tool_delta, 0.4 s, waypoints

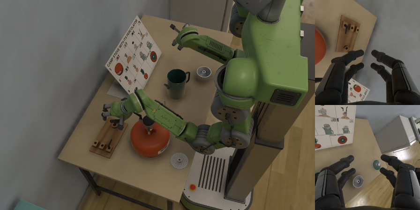R 99 1054 1141, -7 67 74, 60 -57 56, 63, tips 18 -39 147, 18 40 147, -18 39 146, -18 -39 146. L -246 1101 693, -60 77 22, -79 -61 -3, 17, tips 19 16 147, 18 -16 146, -18 -16 146, -18 16 146. Base. Camera 1382, -2 83 56, 100 3 0

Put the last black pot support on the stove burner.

R500501501500500500501t500500500i500499499m500501500 L499500500500500500501t500499500i500500500m500501500r500499500 B554496501
